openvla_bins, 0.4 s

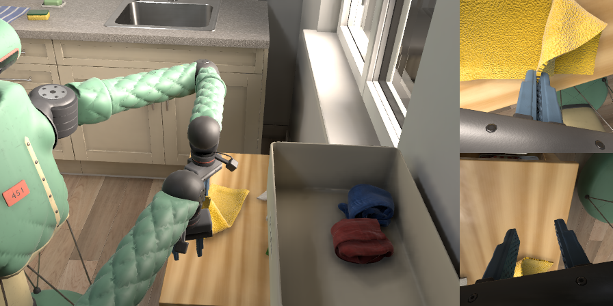R -99 232 1105, -2 74 67, -98 13 -17, 43. L -76 120 1342, -4 83 55, -59 42 -69, 3. Camera 933, 3 -83 -56

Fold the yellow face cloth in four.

128 128 128 128 128 128 100 110 148 107 131 107 112 4
